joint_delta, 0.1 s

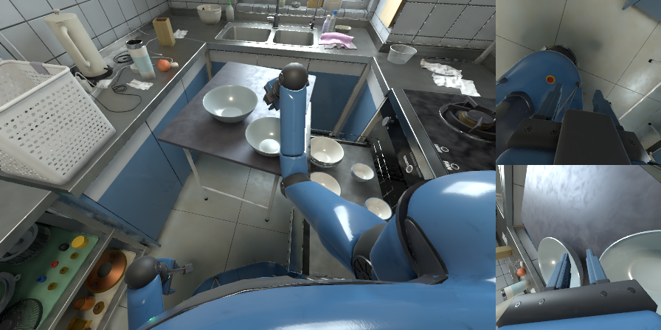R joints 6 41 107 5 -108 -112, 687 -264 457, 65 1 -76, -72 -33 -62, 31. L joints 3 -34 139 0 -104 73, 230 222 127, 2 0 -100, 97 -26 2, 60. Torso joints 375. Base. Head -15 53. Camera 102 -19 878, 58 -16 -80, -26 -97 0

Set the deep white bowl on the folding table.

R552478511494554447497 B500500500
